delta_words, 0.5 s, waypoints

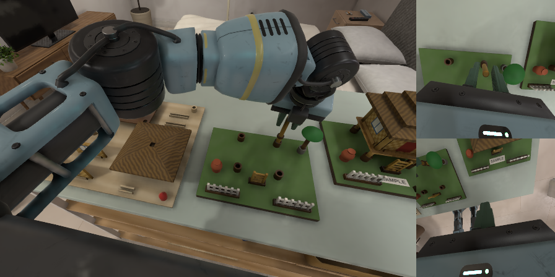R 404 185 148, 1 100 0, 98 -1 -21, 0. L 212 351 337, 10 96 27, 94 0 -35, 28. Base. Head 12 51. Camera 464, 0 78 63, 100 0 0

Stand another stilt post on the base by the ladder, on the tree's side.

R right 0 open 1 L left 6 up 51 away 1 open 4 B500500500
